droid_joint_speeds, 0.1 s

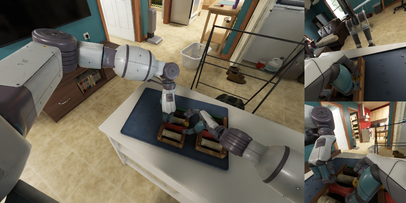R joints 63 53 -78 118 18 -29 95, 587 -14 857, -1 68 -74, 99 11 8, 82, tips 25 7 154, 33 110 155, 10 110 154. L joints 101 38 -106 93 117 -74 -104, 589 109 858, 5 1 -100, 87 49 5, 13, tips 22 -43 152, 34 -78 154, 8 -76 154. Torso joints 506. Camera 170 28 1472, 61 23 -76, 36 -93 0

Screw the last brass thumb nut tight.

[0.00, 0.00, 0.00, -0.01, 0.00, 0.00, 0.00, 0.31, 0.000, 0.000, 0.000, 0.000, 0.000, 0.000, 0.000, 0.000, 0.000, 0.05, -0.39, -0.10, -0.09, -0.42, -0.84, -1.46, 1.00, 0.000, 0.000, 0.000, 0.000, 0.000, 0.000, 0.000, 0.000, 0.000, 0.001]
